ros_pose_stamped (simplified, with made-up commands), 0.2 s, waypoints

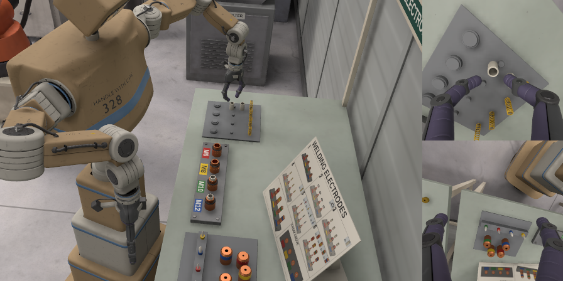R 318 -341 275, 0 0 -100, -50 87 0, 126, tips 0 -74 146, 0 74 147. L 243 596 77, 0 0 -100, 50 87 0, 31, tips 0 24 146, 0 -24 146. Base. Camera 758 -942 1245, -27 70 -66, 92 39 4
right_pose: {position: {x: 0.3180, y: -0.3414, z: 0.2752}, orientation: {x: -0.258, y: 0.966, z: 0.000, w: 0.001}}
right_gripper: {position: 0.1261}
right_thumb: {thumb_x: 0.0000, thumb_y: -0.0744, thumb_z: 0.1461}
right_index: {index_x: 0.0000, index_y: 0.0737, index_z: 0.1467}
left_pose: {position: {x: 0.2434, y: 0.5964, z: 0.0770}, orientation: {x: -0.260, y: -0.966, z: 0.000, w: 0.001}}
left_gripper: {position: 0.0314}
left_thumb: {thumb_x: 0.0000, thumb_y: 0.0242, thumb_z: 0.1458}
left_index: {index_x: 0.0000, index_y: -0.0238, index_z: 0.1462}
base: {forward: 0.0000, left: 0.0000, turn_left: 0.000}

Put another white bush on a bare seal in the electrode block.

right_pose: {position: {x: 0.3179, y: -0.3413, z: 0.2752}, orientation: {x: -0.258, y: 0.966, z: 0.000, w: 0.001}}
right_index: {index_x: 0.0000, index_y: 0.0736, index_z: 0.1468}
left_pose: {position: {x: 0.2434, y: 0.5963, z: 0.0652}, orientation: {x: -0.259, y: -0.966, z: 0.000, w: 0.001}}
left_gripper: {position: 0.0316}
left_thumb: {thumb_x: 0.0000, thumb_y: 0.0243, thumb_z: 0.1458}
left_index: {index_x: 0.0000, index_y: -0.0232, index_z: 0.1461}
base: {forward: 0.0002, left: -0.0001, turn_left: 0.000}
